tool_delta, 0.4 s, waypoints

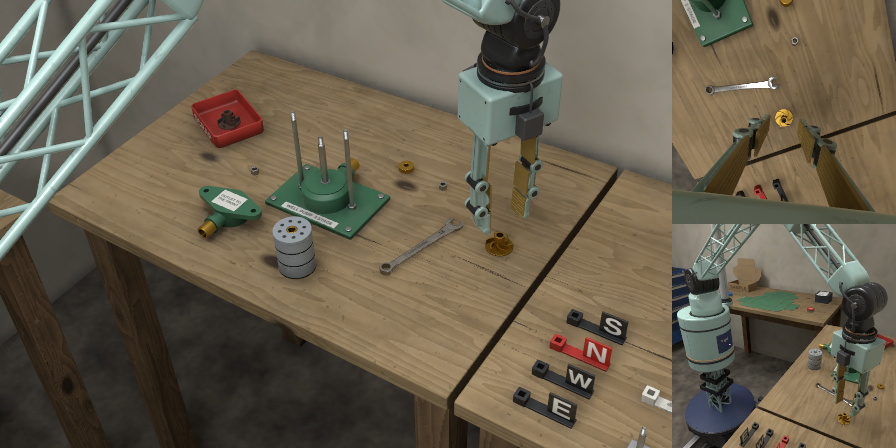R 180 917 1050, -1 100 0, 90 1 44, 56. Camera 997, -5 66 75, 100 8 0

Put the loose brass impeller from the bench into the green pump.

R500499519499500504492
